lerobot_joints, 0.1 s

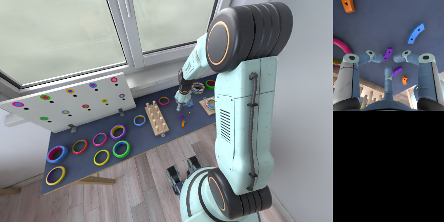R joints 11 23 112 4 35 155, 418 -83 26, 0 0 -100, -98 -20 0, 26, tips 0 -21 133, 19 10 132, -18 10 133. Torso joints 183. Base. Camera 43 183 640, 51 -22 -83, -39 -92 0
{"j1.pos": 10.7, "j2.pos": 22.7, "j3.pos": 112.1, "j4.pos": 3.5, "j5.pos": 34.9, "j6.pos": 154.9, "grip.pos": 18, "thumb_x.pos": 0.0, "thumb_y.pos": -21.2, "thumb_z.pos": 132.8, "index_x.pos": 18.8, "index_y.pos": 10.0, "index_z.pos": 132.2, "middle_x.pos": -18.0, "middle_y.pos": 10.2, "middle_z.pos": 132.6, "t1.pos": 183.0, "forward.pos": 0.0, "left.pos": 0.0, "turn_left.pos": 0.0}

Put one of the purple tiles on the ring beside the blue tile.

{"j1.pos": 10.7, "j2.pos": 22.9, "j3.pos": 112.1, "j4.pos": 3.6, "j5.pos": 34.6, "j6.pos": 154.8, "grip.pos": 19, "thumb_x.pos": 0.0, "thumb_y.pos": -20.9, "thumb_z.pos": 132.5, "index_x.pos": 19.1, "index_y.pos": 10.2, "index_z.pos": 132.6, "middle_x.pos": -18.1, "middle_y.pos": 10.2, "middle_z.pos": 132.2, "t1.pos": 183.0, "forward.pos": 0.0, "left.pos": -0.1, "turn_left.pos": 0.0}
